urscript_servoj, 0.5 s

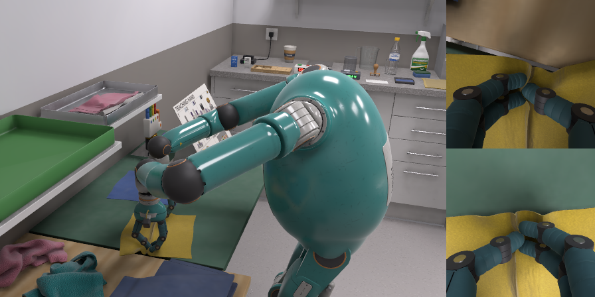R joints 80 4 -68 59 -116 86 54, 454 113 15, 0 0 -100, -96 -27 0, 0, tips 0 -5 141, 12 6 144, -12 4 144. L joints 58 70 -66 110 -106 73 69, 400 290 14, -2 0 -100, 96 27 -2, 0, tips 0 10 142, 12 -1 143, -12 -1 143. Torso joints 469. Base. Camera -131 1350 776, 27 -89 -36, -95 -31 3
servoj([1.4015, 0.0634, -1.1808, 1.0305, -2.0250, 1.4948, 0.9359]) # right
rq_move(255) # right
set_thumb([0.000, -0.005, 0.141]) # right
set_index([0.012, 0.006, 0.144]) # right
set_middle([-0.012, 0.004, 0.144]) # right
servoj([1.0133, 1.2265, -1.1567, 1.9139, -1.8544, 1.2805, 1.2008]) # left
rq_move(255) # left
set_thumb([0.000, 0.010, 0.142]) # left
set_index([0.012, -0.001, 0.143]) # left
set_middle([-0.012, -0.001, 0.143]) # left
set_torso([0.469])
set_base([0.000, 0.000, 0.0000])

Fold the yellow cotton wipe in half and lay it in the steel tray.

servoj([1.4247, 0.0912, -1.1727, 1.1035, -2.0199, 1.5391, 0.9870]) # right
set_thumb([0.000, 0.012, 0.131]) # right
set_index([0.012, -0.009, 0.137]) # right
set_middle([-0.012, -0.015, 0.134]) # right
servoj([1.0309, 1.2639, -1.1322, 1.9692, -1.8330, 1.3061, 1.2221]) # left
set_thumb([0.000, -0.009, 0.131]) # left
set_index([0.012, 0.016, 0.135]) # left
set_middle([-0.012, 0.015, 0.135]) # left
